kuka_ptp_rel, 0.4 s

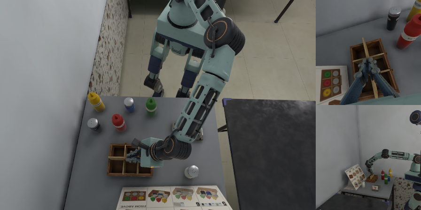R joints -40 76 -44 62 8 50 -93, 699 64 105, 24 -54 -81, -91 -41 0, 4. Torso joints 409. Base. Camera 759 194 872, -39 -16 -91, -43 90 3

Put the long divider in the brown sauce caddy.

PTP_REL {A1 0.22, A2 1.03, A3 0.30, A4 -0.46, A5 0.00, A6 -0.50, A7 0.56}
GRIP(0.0)
